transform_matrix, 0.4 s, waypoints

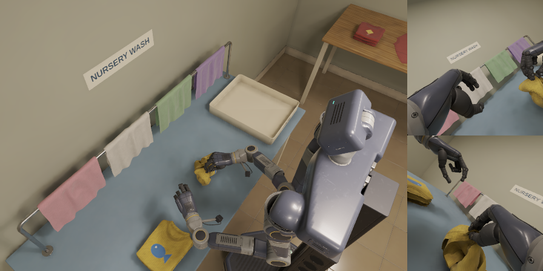R 498 -9 942, 50 45 -74, 49 56 67, 0, tips 14 36 125, 23 47 125, 6 49 126, -10 43 56, -22 42 51. L 490 190 1018, 66 -40 -64, -55 33 -77, 37, tips 15 -21 124, 23 -73 125, 7 -73 125, -10 -40 66, -21 -39 59. Base. Camera 89 646 2218, 34 -51 -79, -81 -59 3
right matrix: -0.719 0.487 0.496 0.498 0.693 0.563 0.451 -0.009 -0.059 0.668 -0.742 0.942; gripper: 0.000; thumb: 0.014 0.036 0.125; index: 0.023 0.047 0.125; middle: 0.006 0.049 0.126; ring: -0.010 0.043 0.056; little: -0.022 0.042 0.051
left matrix: -0.518 -0.547 0.658 0.490 -0.856 0.332 -0.398 0.190 -0.001 -0.769 -0.639 1.018; gripper: 0.037; thumb: 0.015 -0.021 0.124; index: 0.023 -0.073 0.125; middle: 0.007 -0.073 0.125; ring: -0.010 -0.040 0.066; little: -0.021 -0.039 0.059
base: 0.000 0.000 0.000

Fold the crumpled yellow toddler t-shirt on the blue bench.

right matrix: -0.616 0.575 0.538 0.507 0.787 0.453 0.418 -0.023 -0.004 0.681 -0.732 0.999; thumb: 0.017 0.057 0.117; index: 0.021 0.039 0.121; middle: 0.005 0.038 0.120; ring: -0.010 0.042 0.056; little: -0.021 0.042 0.051
left matrix: -0.530 -0.512 0.676 0.481 -0.848 0.321 -0.422 0.190 -0.001 -0.797 -0.604 1.008; gripper: 0.038; thumb: 0.015 -0.020 0.124; index: 0.023 -0.073 0.126; ring: -0.010 -0.040 0.067; little: -0.021 -0.040 0.060
